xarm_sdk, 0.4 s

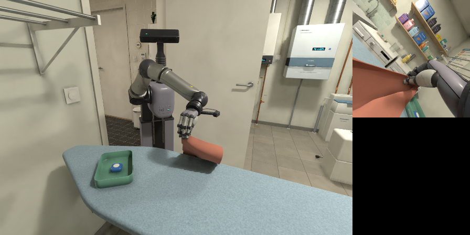R 640 -71 1023, 41 -40 -82, 59 -57 57, 0, tips 15 36 106, 17 48 107, 5 42 106, -10 38 102. Camera 1124 -288 1279, -88 33 -33, 34 94 1
arm.set_servo_cartesian([639.7, -71.0, 1022.8, 145.2, -0.1, 46.0])
arm.set_gripper_position(0)
arm.move_thumb(15.0, 36.1, 105.5)
arm.move_index(17.5, 48.0, 106.9)
arm.move_middle(4.8, 42.4, 106.4)
arm.move_ring(-10.4, 38.1, 102.2)

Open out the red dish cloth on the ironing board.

arm.set_servo_cartesian([639.8, -70.9, 1023.0, 145.2, 0.0, 46.0])
arm.move_thumb(17.4, 73.7, 85.2)
arm.move_index(16.0, 23.5, 95.4)
arm.move_middle(4.4, 30.7, 98.9)
arm.move_ring(-10.2, 38.1, 101.7)
